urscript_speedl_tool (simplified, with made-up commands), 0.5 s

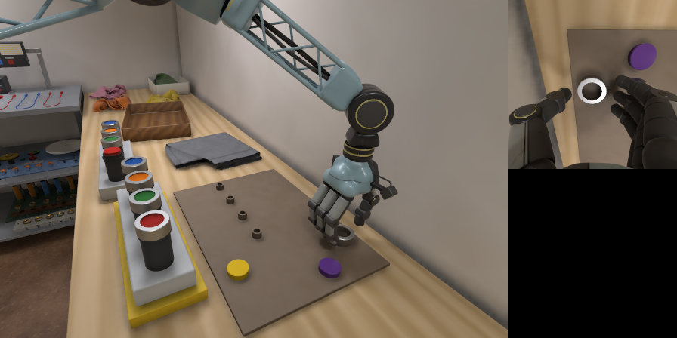R 220 422 537, 0 100 0, -91 0 -42, 75, tips 0 -50 175, 30 48 178, 0 49 178, -30 48 178. Camera 1279, 1 46 89, 100 -2 0

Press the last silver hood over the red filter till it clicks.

speedl(in_tool([-0.002, 0.000, 0.036, 0.00, 0.00, 0.00]), a=5)
rq_move(189)
set_thumb([0.000, 0.007, 0.000])
set_index([0.000, -0.036, 0.000])
set_middle([0.000, -0.026, 0.000])
set_ring([0.000, -0.036, 0.000])
